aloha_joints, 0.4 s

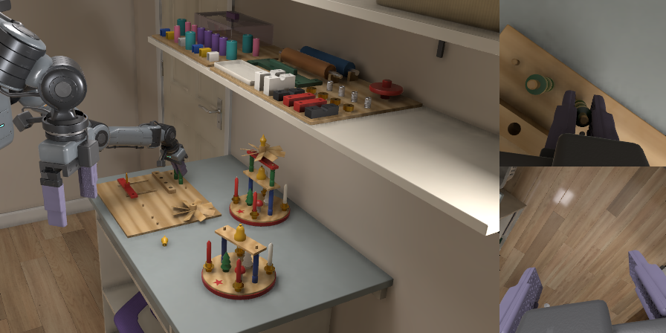R joints 141 -7 133 76 73 57 -148, 540 -374 582, 0 0 -100, 0 -100 0, 94. L joints 17 34 64 42 2 -54 -3, 292 868 67, 17 41 -90, 93 -38 0, 17. Torso joints 688. Base. Camera 1002 -1143 1043, -19 89 -41, 97 22 4
[0.293, 0.588, 1.119, 0.741, 0.029, -0.935, -0.050, 0.18, 2.468, -0.127, 2.315, 1.334, 1.279, 0.989, -2.575, 1.00, 0.688, 0.000, 0.000, 0.000]

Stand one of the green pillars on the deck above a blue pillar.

[0.273, 0.537, 1.109, 0.942, 0.042, -1.087, -0.047, 0.14, 2.468, -0.127, 2.315, 1.333, 1.279, 0.990, -2.575, 1.00, 0.688, 0.000, 0.000, 0.000]
